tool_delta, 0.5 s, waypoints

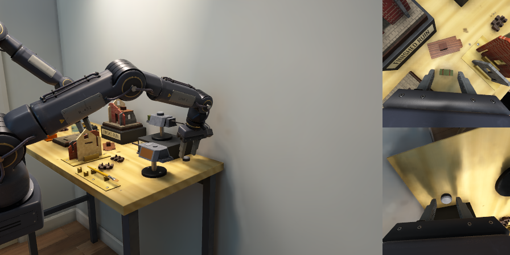R -11 358 1043, -20 95 24, -79 -1 -61, 48. L -453 326 1207, 37 93 -3, -6 0 -100, 57. Base. Camera 389, 0 24 97, 100 -1 0

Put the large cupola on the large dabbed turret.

R500500517501501500500 L500500500 B500500500
